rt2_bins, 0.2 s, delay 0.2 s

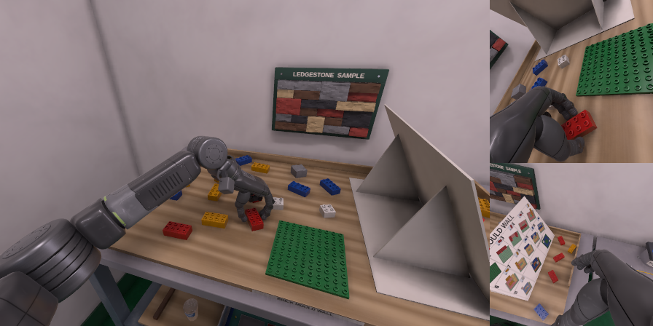R 360 -586 395, -2 46 -89, 91 -36 -21, 96, tips 15 -12 123, 21 106 124, 4 106 125, -13 107 122, -28 104 102. L 607 -2 34, 0 0 -100, -33 94 0, 37, tips 15 -21 124, 23 -72 125, 7 -73 125, -10 -40 66, -22 -39 60. Base. Camera 175 1 429, 88 4 -48, 4 -100 -1

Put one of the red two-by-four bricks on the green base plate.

0 128 128 128 128 128 128 0 128 128 128 128 128 128 128 128 128 128 128 128 128 128 128 128 128 128 128 128 128 190 128 127 128 128 130 128 128 130 128 128 128 128 128 128 128 128 128 128
